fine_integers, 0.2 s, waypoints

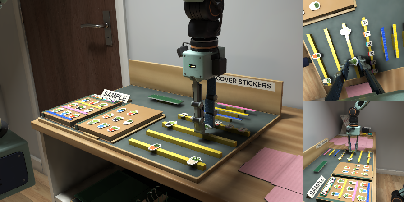R 547 -86 56, 0 0 -100, 99 10 0, 33. Camera -84 -603 400, 63 71 -33, 73 -68 -6
54700,-8553,5641,-21051,-23274,-8,3327

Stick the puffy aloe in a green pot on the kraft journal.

54228,-5709,6278,-21026,-23274,0,3092
